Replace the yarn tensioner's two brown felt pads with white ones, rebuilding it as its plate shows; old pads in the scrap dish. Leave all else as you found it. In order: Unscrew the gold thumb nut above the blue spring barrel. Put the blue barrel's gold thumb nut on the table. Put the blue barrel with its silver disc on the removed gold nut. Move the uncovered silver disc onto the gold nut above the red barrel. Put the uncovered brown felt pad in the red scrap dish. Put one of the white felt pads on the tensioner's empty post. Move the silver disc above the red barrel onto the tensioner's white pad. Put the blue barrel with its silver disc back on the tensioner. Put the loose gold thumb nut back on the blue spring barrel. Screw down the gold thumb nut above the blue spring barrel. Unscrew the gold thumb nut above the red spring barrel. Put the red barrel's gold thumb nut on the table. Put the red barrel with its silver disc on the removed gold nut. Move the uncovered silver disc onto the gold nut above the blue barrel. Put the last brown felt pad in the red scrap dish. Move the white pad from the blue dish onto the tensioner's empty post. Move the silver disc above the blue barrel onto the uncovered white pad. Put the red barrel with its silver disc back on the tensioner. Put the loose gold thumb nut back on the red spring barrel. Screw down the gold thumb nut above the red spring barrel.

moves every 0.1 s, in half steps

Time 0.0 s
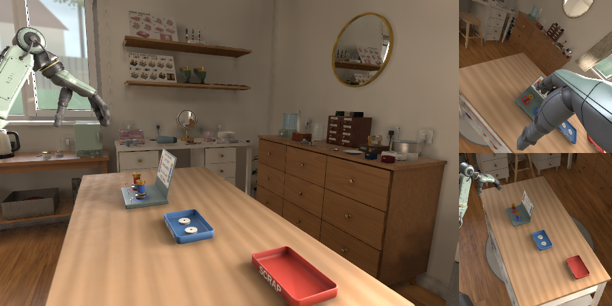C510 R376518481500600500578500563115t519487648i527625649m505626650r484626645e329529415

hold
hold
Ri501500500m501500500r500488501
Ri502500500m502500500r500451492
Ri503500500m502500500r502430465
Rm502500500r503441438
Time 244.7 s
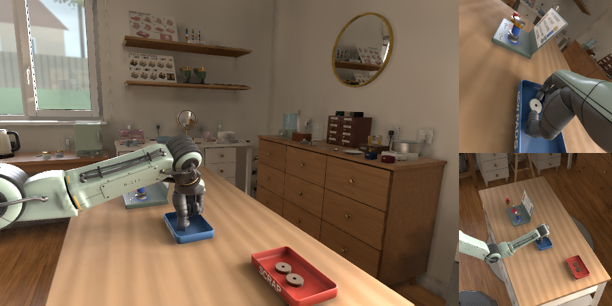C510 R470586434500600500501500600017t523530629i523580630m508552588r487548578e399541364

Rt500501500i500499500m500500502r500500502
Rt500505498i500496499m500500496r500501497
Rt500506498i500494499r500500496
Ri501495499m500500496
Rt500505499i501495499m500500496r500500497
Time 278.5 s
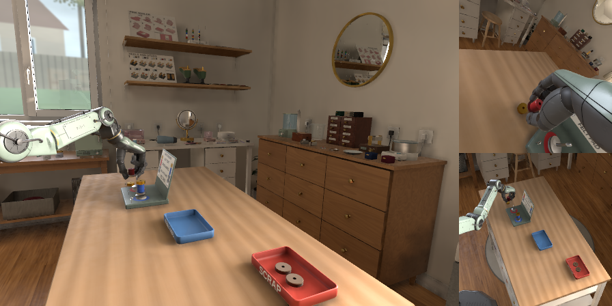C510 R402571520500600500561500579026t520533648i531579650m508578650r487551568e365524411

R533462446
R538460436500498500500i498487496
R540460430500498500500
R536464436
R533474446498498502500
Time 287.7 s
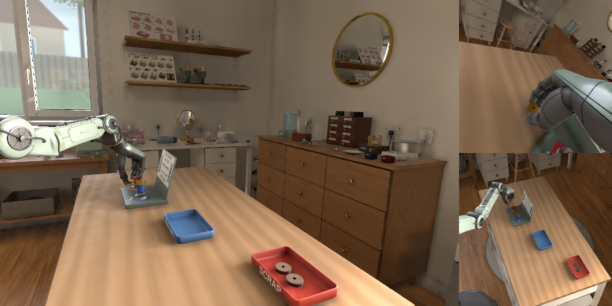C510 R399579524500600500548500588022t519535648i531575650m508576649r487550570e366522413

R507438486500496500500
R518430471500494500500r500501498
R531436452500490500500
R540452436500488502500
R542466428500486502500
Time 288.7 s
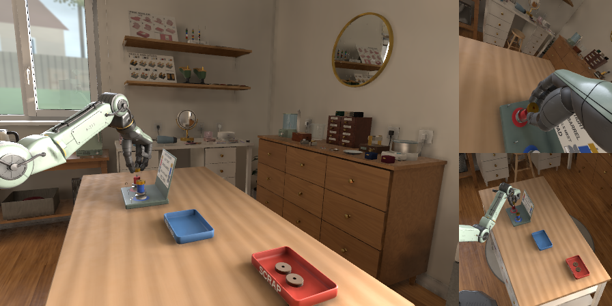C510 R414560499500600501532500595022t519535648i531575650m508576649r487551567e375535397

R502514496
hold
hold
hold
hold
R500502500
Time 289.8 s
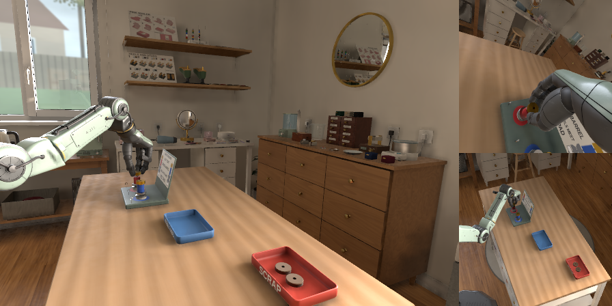C510 R414563499500600500532500595022t519535648i531575650m508576649r487551567e374536396

R500504498500524500500
R500502498500546500500
R500500500500556500500
R500500500500552500500
R500500500500532498500
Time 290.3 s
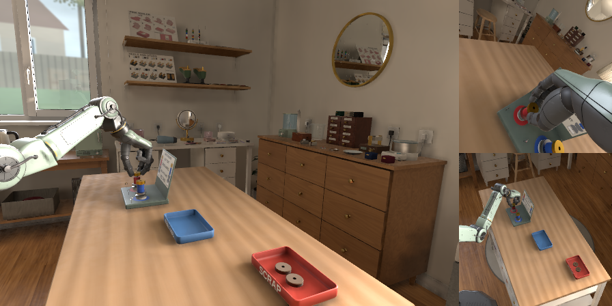C510 R414563499500600500565500576021t519535648i531575650m508576649r487551567e369536398

Rt503508499r500501500
hold
R500500500500500500500
hold
hold
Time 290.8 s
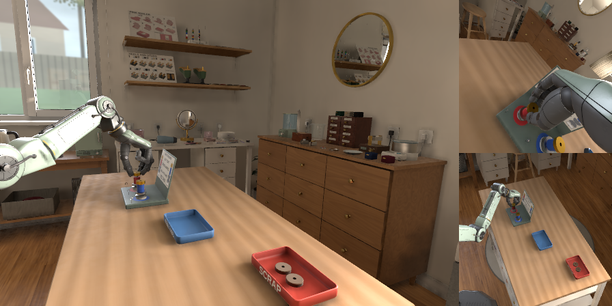C510 R414563499501600500569499572022t520534649i531575650m508576649r487552567e368536398

R500500500500506500500t501504499i499498499m500498500
R500500500500512500500t500499500i500499500m500499500
R500500500500514500500i500501500m500501500
R500502500500514500500
R502504500500514500500t500499500i500501500m500501500
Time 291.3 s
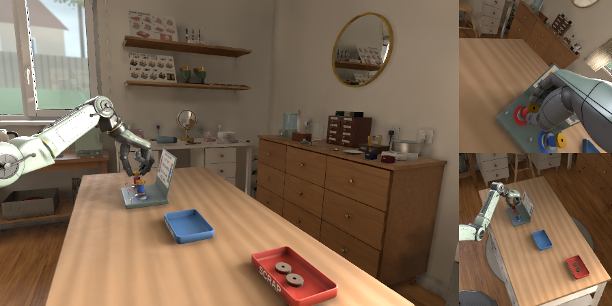C510 R414563499500600500576499565024t519533649i531576650m509577650r487552567e367536399

R498504502500512500500i500502500m500502500
R471504518t500495500i500505500m500505500r500500501
R446502531500502500500t500492500i500510500m500509500r500498505
R451500513t500490500i500512500m500510500r500499506
R473498488m500509499r500499506
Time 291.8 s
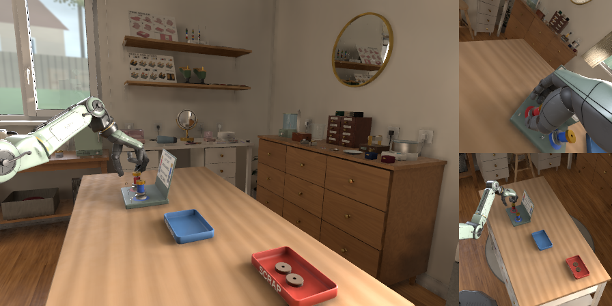C510 R406564503500600500580500561042t519525649i531586650m509586650r487551571e363534402

R499498476m500505500r500499506
R516500473r500498505
R524502471m499496500r500498505
R524502467m497492499
R520502467m497489498
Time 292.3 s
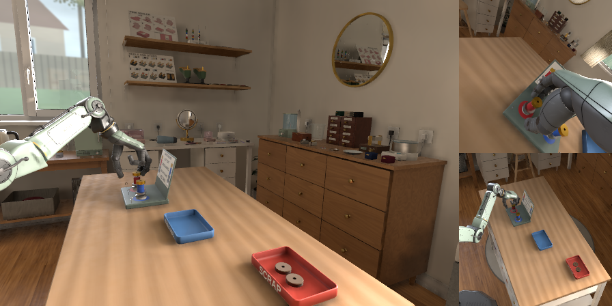C510 R410564496500600501579499561055t519521649i532594650m508597651r487548580e364538397

R518500469i499499500m498489498
R518500467m500491498
R520502467i497490499m500498500
R523502481i498488499m501502501
R524500505i498490499m501504501
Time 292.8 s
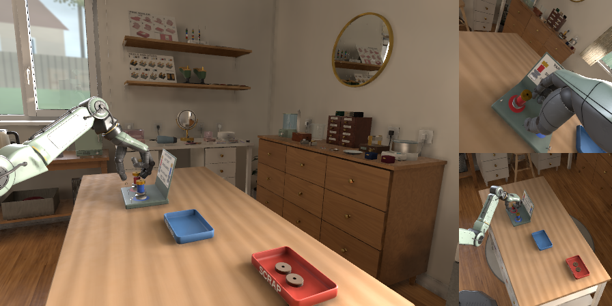C510 R416564490500600501580499561048t519521649i530588650m508588650r487548580e366541393

R506498538i500499500
R480500561i501503500
R456500562
R443500545
R455500513
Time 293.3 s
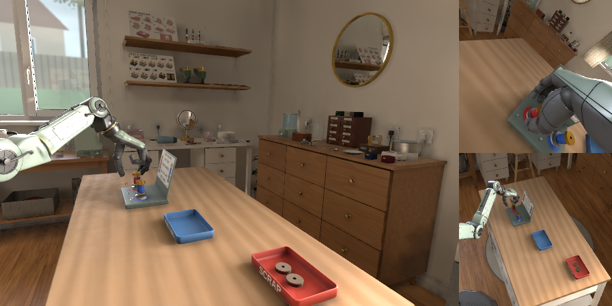C510 R408564503500600500580500561050t519521649i531590650m508591650r487548580e364534402

R477498487500500500500
R500500474
R516500473
R524502469
R524502465m498492499
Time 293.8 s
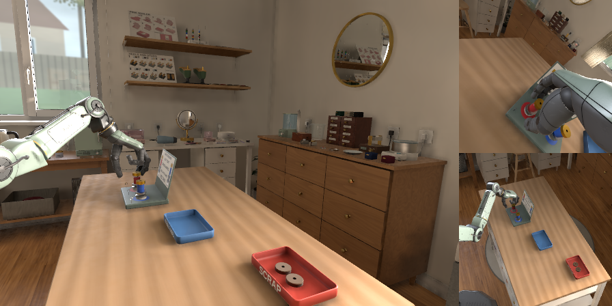C510 R409564498500600501579499561054t519521649i531590650m510599651r487548580e364537398

R520502465m497489498
R518502469m498488498
R518502467m499490498
R520502467i497490500m500498500
R523502481i497488499m501503500
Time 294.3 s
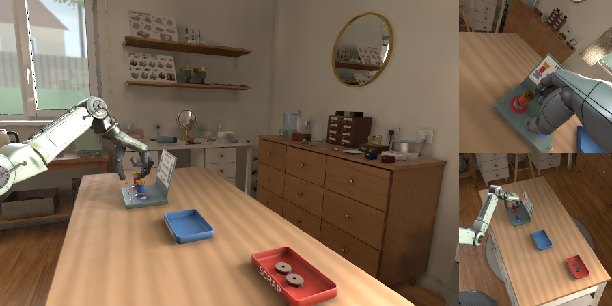C510 R414564491500600500579499561051t519521649i531596650m507586649r487548580e366540394

R524500503i498489499m501504501
R506500538i500498500
R482500561i501502500
R456500560i501504500m500501500
R443498545i501503500
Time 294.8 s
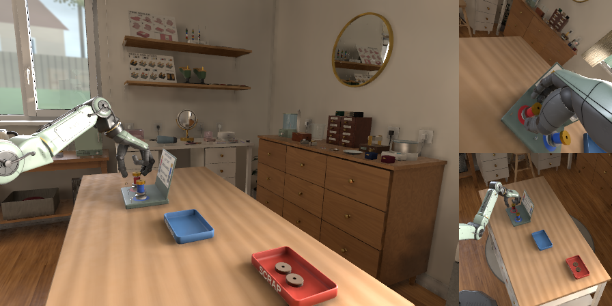C510 R412564500500600499580500561049t519521649i530589650m508590650r487548580e366535401

R453498515
R477498487
R502502474
R516500473
R524502469m499496499
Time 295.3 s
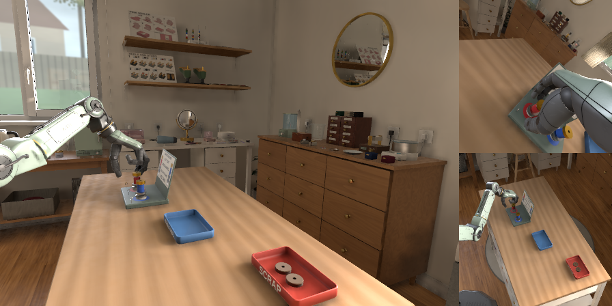C510 R407564499500600501579499561054t519521649i531591650m510598651r487548580e363537399

R524502467m498492499
R520502467m498489498
R518502467m499488498
R518502467i498494500m499491498
R520500469i497490500m500498500
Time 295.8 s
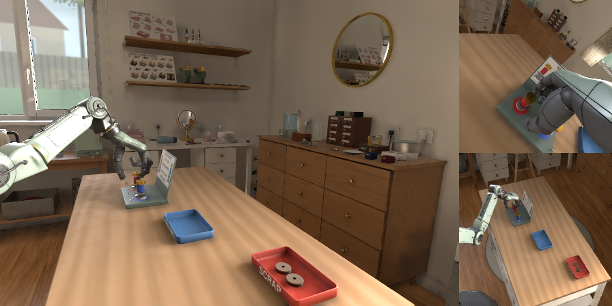C510 R413564492500600500579499561052t519521649i532599650m508587649r487548580e365540395

R523500481i498488500m500503501
R524502503i499489499m501504501
R506500538i500498499
R480500561i500503500
R456498560
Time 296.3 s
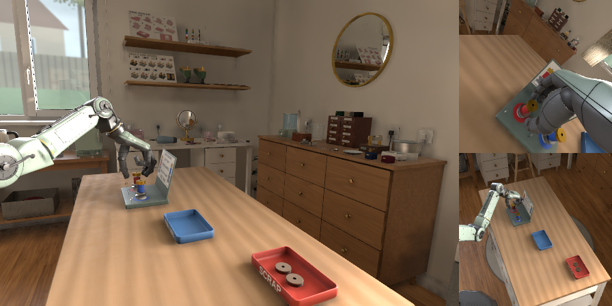C510 R413564499500600499580500561049t519521649i530589650m508590650r487548580e367536399

R443498545
R455498515
R477500487
R500502474
R516500473
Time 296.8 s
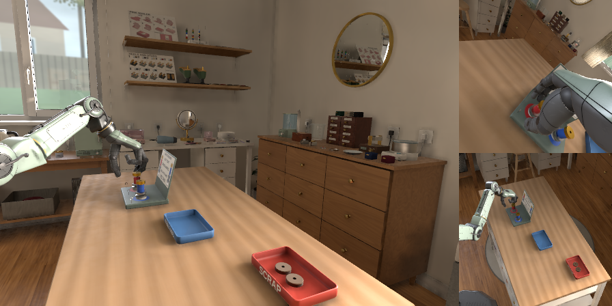C510 R406564500500600501579499561052t519521649i530590650m510595651r487548580e363536400

R524502469
R524502465m498493499
R522502465m497489498
R518502467i500499500m498488498
R518502467i499494499m499490498
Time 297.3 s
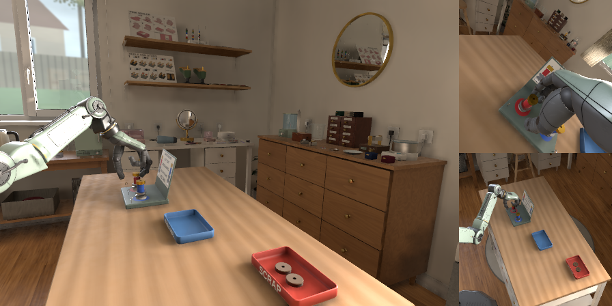C510 R412564493500600501579499561053t519521649i532599651m507588649r487548580e365539396

R520502469i498489499m500498500
R523502481i498488499m501503501
R524500503i499489499
R506498538i500498500m501503500
R486500559i501502500
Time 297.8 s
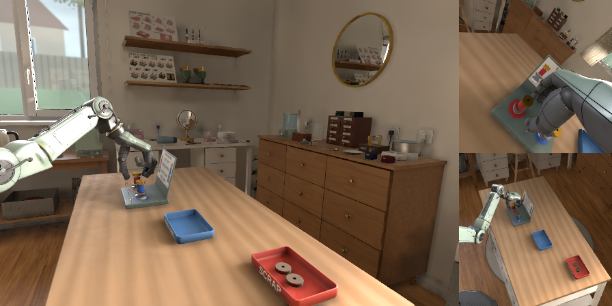C510 R416564495500600500580500561048t519521649i530587649m508590650r487548580e367538396

R484500541i501504501m500501500
R493498514
hold
hold
R473500518
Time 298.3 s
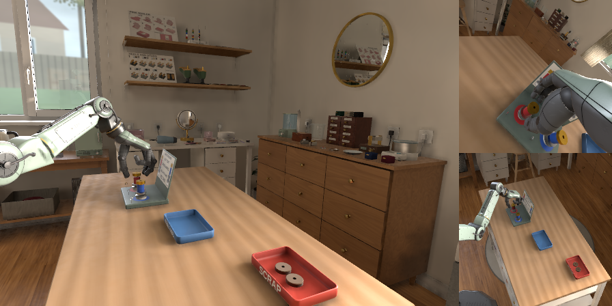C510 R414564499500600500580500561050t519521649i531590650m508591650r487548580e367535400

R446502533
R453500515
R477500487
R502500474
R516500473
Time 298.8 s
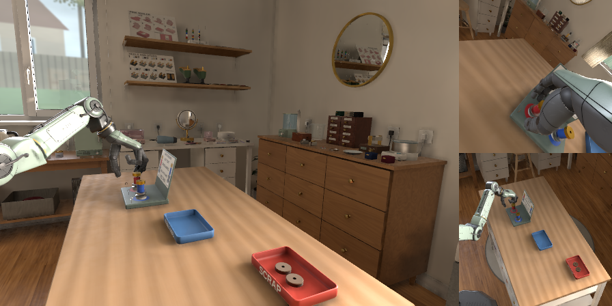C510 R406564501500600500579499561052t519521649i531590650m509594651r487548580e363536400

R522502469m499496499
R522502467m498492499
R520502467m498489498
R518500467m498488498
R520502465i498494499m499490498
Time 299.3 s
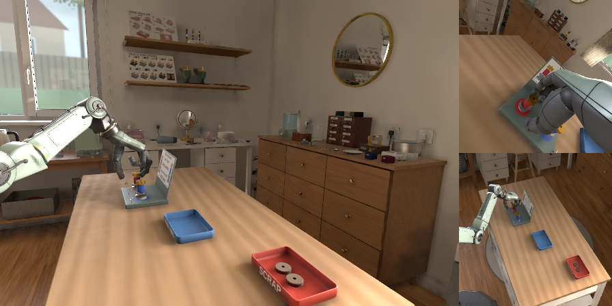C510 R412564493500600501579499561053t519521649i533599651m507588649r487548580e365539396

R520502469i497490499m500497499
R523502483i497488498m501502500
R524500503i498489499m501504501
R506498536i500497500
R480500561i501502501
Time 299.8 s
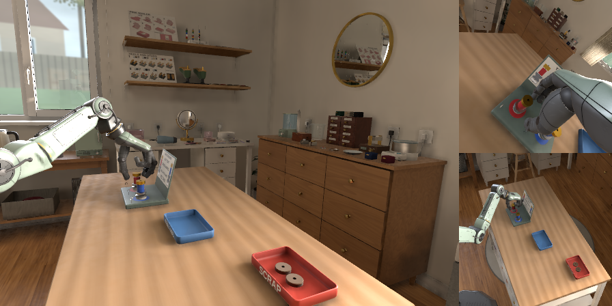C510 R416565493500600500580500561048t519521649i530586649m508590650r487548580e367538396

R456500562i501504500m500501500
R443500545
R455498513i500502500
R477498487
R502502474
